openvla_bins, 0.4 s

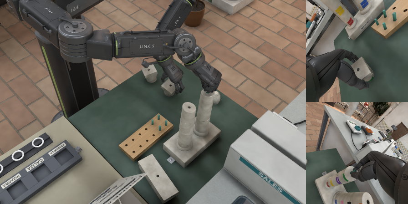R 178 -41 1062, 1 64 77, 93 28 -24, 0, tips 13 31 105, 15 46 106, 6 38 53, -9 36 47, -18 35 43. L 73 -67 1364, -5 48 87, -75 -60 28, 69, tips 13 1 105, 20 -80 105, 5 -80 105, -8 -34 55, -18 -33 50. Base. Camera 1067, 0 -63 -77

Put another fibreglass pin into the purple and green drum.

128 128 128 128 128 128 6 128 115 132 127 141 133 128 128 126 128 128 127 127 129 127 128 128 128 128 128 128 170 127 124 128 128 134 128 128 133 128 128 128 128 128 128 128 128 128 128
